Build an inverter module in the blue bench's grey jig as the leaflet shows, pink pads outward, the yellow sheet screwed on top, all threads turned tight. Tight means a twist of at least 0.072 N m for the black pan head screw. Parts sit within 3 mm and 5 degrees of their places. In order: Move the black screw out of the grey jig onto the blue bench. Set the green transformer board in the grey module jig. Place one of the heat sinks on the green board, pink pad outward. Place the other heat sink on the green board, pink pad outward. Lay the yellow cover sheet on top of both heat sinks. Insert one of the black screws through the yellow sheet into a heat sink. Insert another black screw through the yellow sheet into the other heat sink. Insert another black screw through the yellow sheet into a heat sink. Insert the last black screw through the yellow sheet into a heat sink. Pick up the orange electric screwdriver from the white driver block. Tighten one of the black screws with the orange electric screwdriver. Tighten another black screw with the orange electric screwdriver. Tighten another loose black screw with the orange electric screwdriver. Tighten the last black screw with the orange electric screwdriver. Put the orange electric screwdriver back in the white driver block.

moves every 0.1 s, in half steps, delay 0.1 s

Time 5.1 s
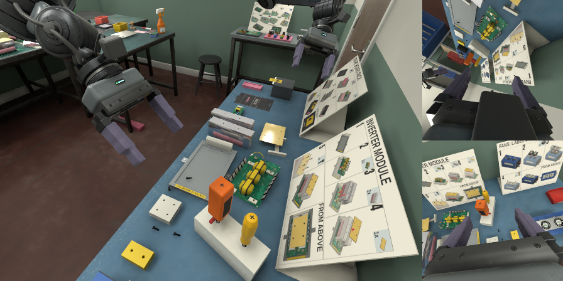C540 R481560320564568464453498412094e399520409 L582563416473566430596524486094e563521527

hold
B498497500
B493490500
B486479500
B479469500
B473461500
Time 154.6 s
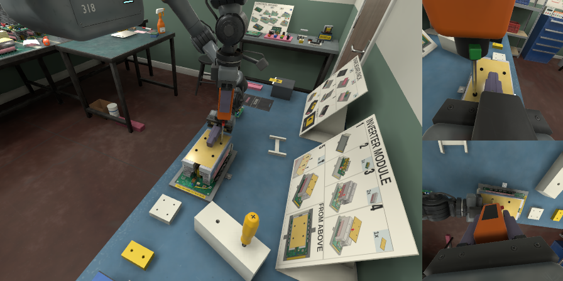C540 R514582390500600499493499400046e480479333 L503617384462530413409501540000e493565504

R498464457500510500500 L510480528504498501500
R498470425500518500500 L524472546512494498500
R497482399500526500500 L536470565521488497540
R495492388500530500500 L548468583531480496540
R493498386500534500500e452496423 L554468596541474493540
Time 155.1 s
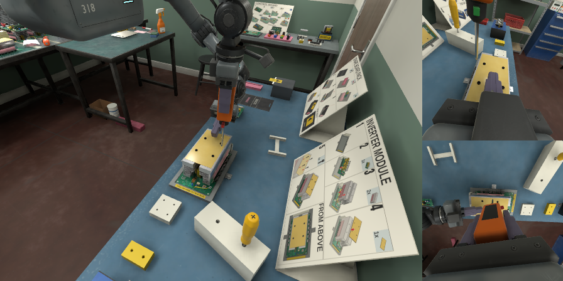C540 R513574374500600500479500402046e473475320 L508611394467539414407498536000e493559514

R495502386500538500500e449498429 L559466603545470492540
R495504384500538500500 L559466603545468492540
R495506384500536500500 L558468598540470491527
R495508386498534500500 L553470590531474492500
R494516392498530500500 L539476568521482495500
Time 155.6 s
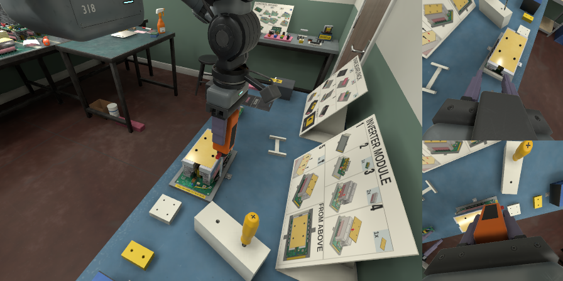C540 R511575343500600500447500415046e458477300 L524602421493572431400497507050e493538533

R495520402500524500500e462512465 L526482544510492497500
R497524429500516500500 L511492522504498499500
R499524462498508500500 L505498507
R500516486
hold
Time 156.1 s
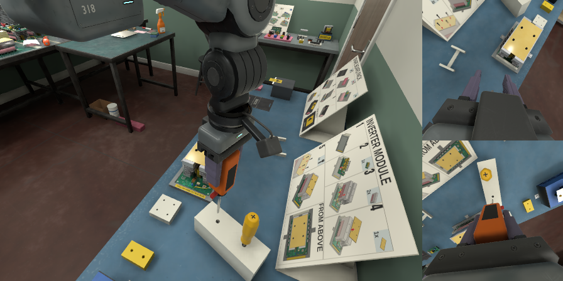C540 R509581321500600499432499427046e450480291 L530598432501579439400500498050e493528538

hold
hold
hold
R502518500502500500500
R502536498
R500536498
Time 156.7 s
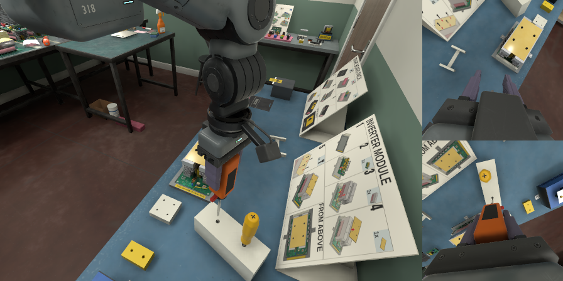C540 R510584321500600500432500427046e450482291 L530598432501579439400500498050e493529538

R502528500
R502532500
R500542500
R500550500
R500554500
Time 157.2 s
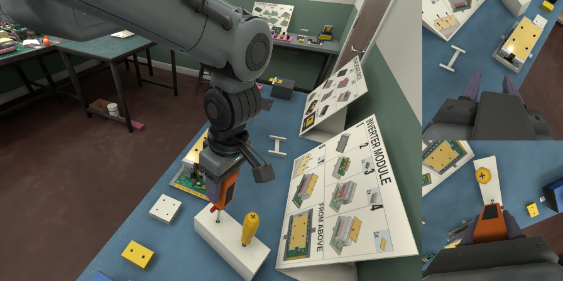C540 R510594320500600500432500427046e453488292 L530598432501579439400500498050e493529538

R500544500
R500530500e506512503
Re504502503
R500502500
hold
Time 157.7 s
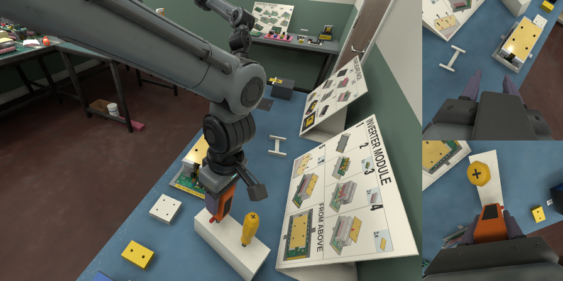C540 R510605320500600500432500427046e455494293 L530598432501579439400500498050e493529538

hold
R498500500500500500522
hold
hold
hold
R500500500
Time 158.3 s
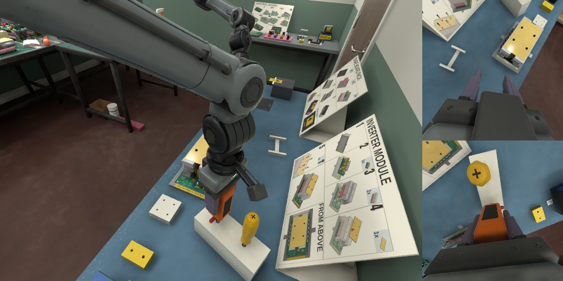C540 R510605320500600500432500427046e455494293 L530598432501579439400500498050e493528538

hold
hold
hold
R500496500
R500472500
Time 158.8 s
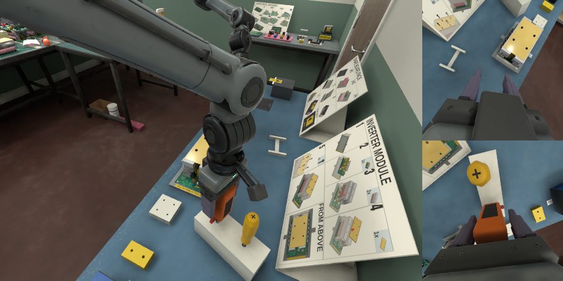C540 R510605320500600500432500427068e455494293 L530598432501579439400500498050e493528538

R500444500
R500424498
R498420500500500500500
R489430505497500496500e479456493
R475446509489500489500e469458488
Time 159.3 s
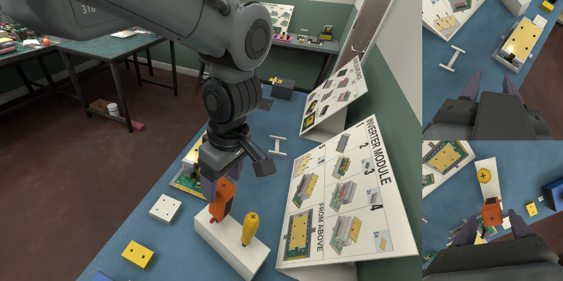C540 R510588321501600499432500427068e451486291 L530598432501579439400500498050e493528538

R451460518479500477500
R434472524472500470500
R440480524477500475500
R459488519488500486500
R479494507495500495500
